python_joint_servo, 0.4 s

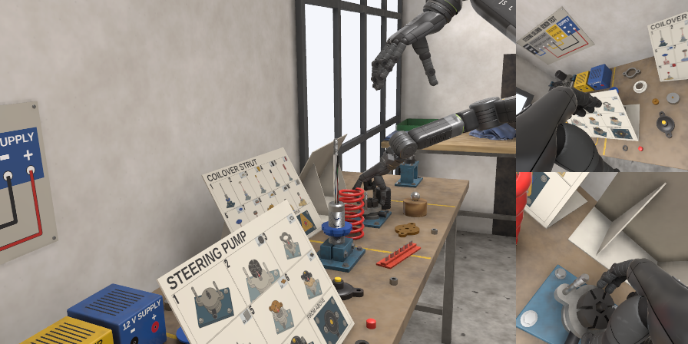R joints 59 67 -73 78 49 -51 56, 528 -532 68, -2 -1 -100, 86 -52 -1, 63, tips 15 8 124, 24 86 125, 6 86 126, -10 41 62, -21 39 58. L joints 105 3 -50 51 46 -101 35, 615 48 501, 0 0 -100, -100 0 0, 96, tips 15 12 123, 21 -106 124, 4 -106 125, -13 -107 122, -28 -104 102. Torso joints 320. Base. Camera 959 1058 567, -3 -97 -23, -100 4 -5
right.servo_j([1.029, 1.170, -1.271, 1.357, 0.854, -0.886, 0.976])
right.gripper.move(0.063)
right.move_thumb(0.015, 0.008, 0.124)
right.move_index(0.024, 0.086, 0.125)
right.move_middle(0.006, 0.086, 0.126)
right.move_ring(-0.010, 0.041, 0.062)
right.move_little(-0.021, 0.039, 0.058)
left.servo_j([1.824, 0.051, -0.869, 0.893, 0.812, -1.768, 0.612])
left.gripper.move(0.096)
left.move_thumb(0.015, 0.012, 0.123)
left.move_index(0.021, -0.106, 0.124)
left.move_middle(0.004, -0.106, 0.125)
left.move_ring(-0.013, -0.107, 0.122)
left.move_little(-0.028, -0.104, 0.102)
torso.move(0.320)
base.move(0.000, 0.000, 0.000)

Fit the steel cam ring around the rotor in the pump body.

right.servo_j([1.107, 1.189, -1.223, 1.409, 0.893, -1.010, 0.943])
right.gripper.move(0.070)
right.move_thumb(0.015, 0.002, 0.124)
right.move_index(0.024, 0.092, 0.125)
right.move_middle(0.006, 0.091, 0.126)
right.move_ring(-0.010, 0.041, 0.065)
right.move_little(-0.022, 0.039, 0.061)
left.servo_j([1.824, 0.052, -0.869, 0.894, 0.812, -1.768, 0.611])
